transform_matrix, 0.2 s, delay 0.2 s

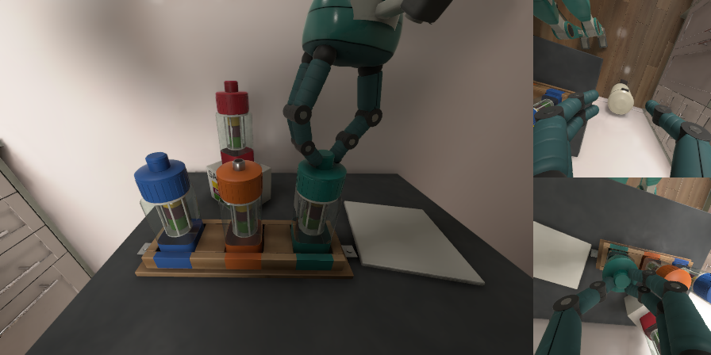R 349 -172 182, -3 11 -99, 13 99 11, 14, tips 0 -18 145, 12 16 146, -12 10 146. L 376 261 230, -7 4 -100, 15 99 3, 65, tips 0 41 145, 12 -40 147, -12 -40 147. Base. Head -22 30. Camera 192 -34 258, 80 -33 -50, -38 -92 0
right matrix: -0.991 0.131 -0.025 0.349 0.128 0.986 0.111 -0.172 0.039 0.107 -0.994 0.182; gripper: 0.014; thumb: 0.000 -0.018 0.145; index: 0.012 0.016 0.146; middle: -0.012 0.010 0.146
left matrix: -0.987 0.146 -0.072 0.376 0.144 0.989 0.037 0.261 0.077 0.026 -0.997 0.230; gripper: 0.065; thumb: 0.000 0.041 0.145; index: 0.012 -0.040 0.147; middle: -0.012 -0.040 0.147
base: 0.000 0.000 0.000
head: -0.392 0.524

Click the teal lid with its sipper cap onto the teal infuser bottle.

right matrix: -0.992 0.116 -0.056 0.352 0.105 0.981 0.161 -0.173 0.074 0.154 -0.985 0.179; gripper: 0.000; thumb: 0.000 -0.012 0.143; index: 0.012 0.010 0.144; middle: -0.012 0.006 0.144
left gripper: 0.066; thumb: 0.000 0.042 0.145; index: 0.012 -0.041 0.147; middle: -0.012 -0.041 0.147
head: -0.390 0.525
